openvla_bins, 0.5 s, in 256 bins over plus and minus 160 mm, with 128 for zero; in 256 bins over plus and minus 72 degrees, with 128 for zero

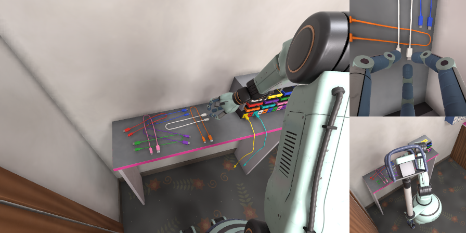R 185 -28 781, -50 30 81, 14 -89 42, 18, tips 0 -21 146, 13 8 146, -13 7 147. Base. Head -15 50. Camera 1524, 0 -64 -77

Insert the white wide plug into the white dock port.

122 124 141 142 111 73 32 128 128 128 128 128 128 128 128 128 128 128 128 128 128
